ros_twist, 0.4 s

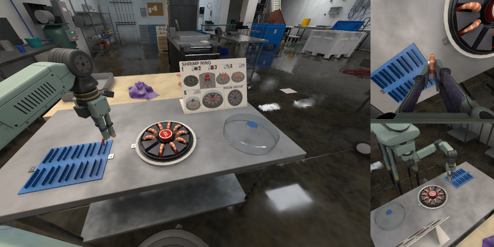R 663 196 973, 0 1 -100, -55 -84 -1, 12. Base. Camera 240 -18 1313, 76 -17 -63, -21 -98 0

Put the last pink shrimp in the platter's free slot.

twist: {linear: {x: -0.031, y: -0.234, z: -0.002}, angular: {x: 0.00, y: -0.01, z: -0.52}}
gripper: {position: 0.007}
cmd_vel: {linear: {x: 0.000, y: 0.000}, angular: {z: 0.000}}
